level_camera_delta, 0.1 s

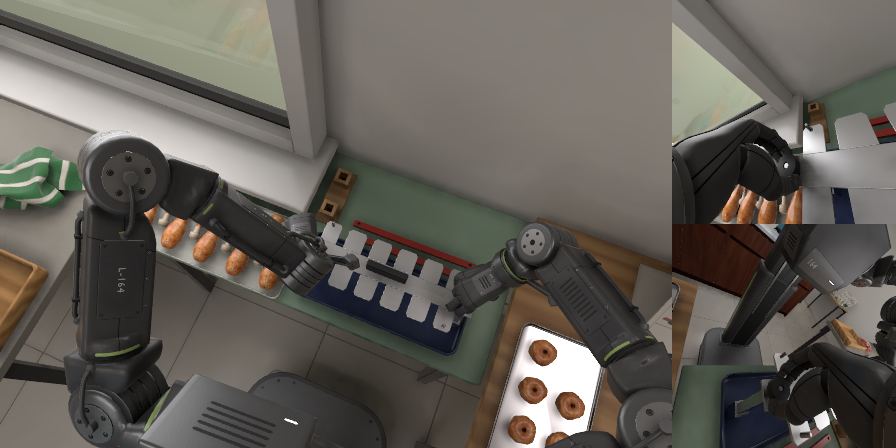R 226 915 190, -1 100 0, -91 -1 -41, 22, tips 12 23 104, 20 58 105, 6 57 104, -9 34 53, -18 33 48. L -66 915 311, -1 100 0, 16 1 -99, 22, tips 14 -23 104, 20 -58 105, 5 -58 104, -8 -33 53, -18 -33 48. Base. Camera 1839, -2 93 35, 100 2 0

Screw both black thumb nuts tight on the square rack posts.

R501500499501563500485t502517495i499492498m500492497r500500498l500500498 L500499499500563499485t500483495i499509498m500508498r500500498l501499498 B500500500
